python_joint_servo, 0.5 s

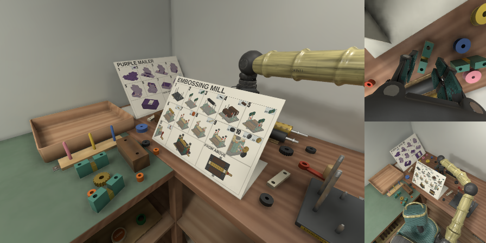R joints 122 6 70 75 126 85 -61, 768 171 93, -1 1 -100, 84 54 0, 45. Torso joints 404. Base. Camera 127 50 407, 74 48 -47, 55 -84 0
arm.servo_j([2.136, 0.101, 1.225, 1.310, 2.194, 1.478, -1.056])
arm.gripper.move(0.045)
torso.move(0.404)
base.move(0.000, 0.000, 0.000)

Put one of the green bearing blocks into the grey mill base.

arm.servo_j([2.118, 0.107, 1.217, 1.332, 2.178, 1.455, -1.056])
